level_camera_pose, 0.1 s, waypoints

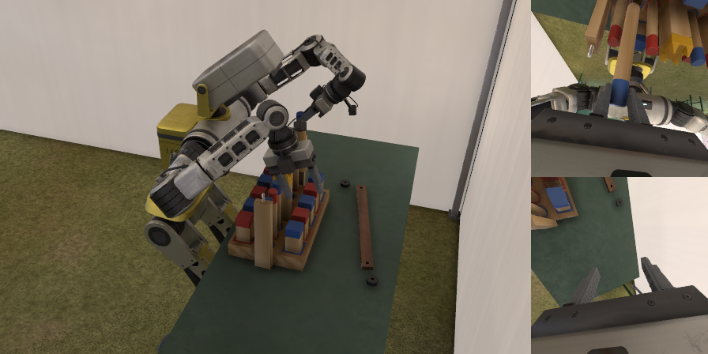R 91 777 1058, 37 92 -12, 89 -39 -26, 71. L 115 817 1493, -65 74 20, -31 -2 -95, 27. Base. Camera 1162, 0 57 82, 100 0 0
R523694515537592488589461474071 L529704623435574520469498405027 B500500500

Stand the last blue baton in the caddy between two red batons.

R523694515536593488589462473071 L523720621431569522469499405016
